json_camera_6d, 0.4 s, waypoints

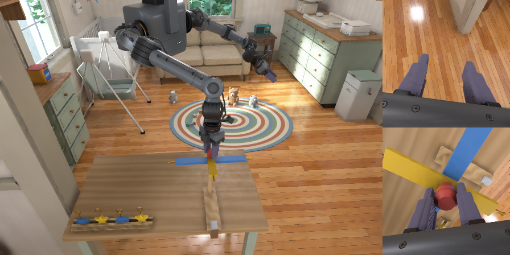R 82 102 1011, 2 81 58, 66 43 -62, 33. L 508 -303 1498, 76 63 18, -29 57 -77, 52. Base. Camera 937, -3 -81 -58
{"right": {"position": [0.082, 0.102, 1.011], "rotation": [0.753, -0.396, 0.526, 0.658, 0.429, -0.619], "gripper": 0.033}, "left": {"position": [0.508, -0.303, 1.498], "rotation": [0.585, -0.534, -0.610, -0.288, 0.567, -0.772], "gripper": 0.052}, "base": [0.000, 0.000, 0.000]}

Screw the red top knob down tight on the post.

{"right": {"position": [0.082, 0.102, 1.011], "rotation": [0.994, 0.046, -0.102, -0.110, 0.584, -0.804], "gripper": 0.024}, "left": {"position": [0.508, -0.303, 1.498], "rotation": [0.585, -0.534, -0.610, -0.288, 0.567, -0.772], "gripper": 0.052}, "base": [0.000, 0.000, 0.000]}
